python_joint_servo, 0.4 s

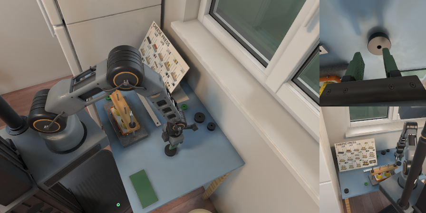R joints 36 50 105 -1 28 -18, 404 -250 69, -6 3 -100, -28 -96 -1, 41. Torso joints 572. Base. Camera 44 -526 965, 42 41 -81, 74 -68 3
arm.servo_j([0.623, 0.881, 1.830, -0.024, 0.496, -0.321])
arm.gripper.move(0.041)
torso.move(0.572)
base.move(0.000, 0.000, 0.000)

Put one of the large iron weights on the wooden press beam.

arm.servo_j([0.664, 0.912, 1.851, 0.007, 0.384, -0.434])
